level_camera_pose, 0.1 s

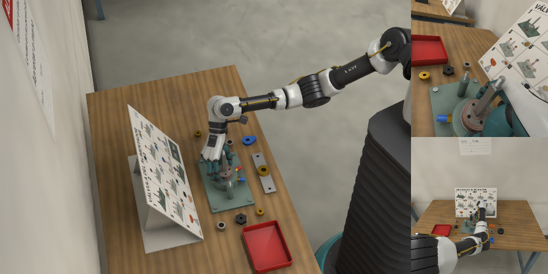R -16 1495 1183, 26 95 -17, -52 -1 -85, 66, tips 15 6 124, 23 87 126, 6 87 125, -10 40 66, -21 39 60. Base. Camera 1562, -4 74 67, 100 5 0
R496874546526595483448499415066t500500500i500500500m500500500r500500500l500500500 B500500500

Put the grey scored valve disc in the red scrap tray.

R496874546526595483448499415044t500512500i500490499m500488500r500500499
